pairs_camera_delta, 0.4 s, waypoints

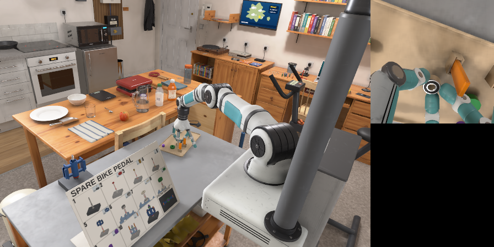R -26 100 1553, -7 88 47, -86 19 -48, 18, tips 0 -18 146, 107 -35 135, 10 13 146, -10 13 147, -106 -35 135. Base. Camera 1721, 7 -88 -47

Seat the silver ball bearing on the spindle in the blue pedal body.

position x=-54 y=-31 z=-59 rotation rx=+0.1 ry=-1.4 rz=-0.7 grip=-15 thumb thumb_x=+0 thumb_y=+5 thumb_z=-2 index index_x=-5 index_y=+1 index_z=+4 middle middle_x=-2 middle_y=-3 middle_z=-2 ring ring_x=+3 ring_y=-3 ring_z=-2 little little_x=+7 little_y=+2 little_z=+4 | base forward=+0 left=+0 turn_left=+0.0
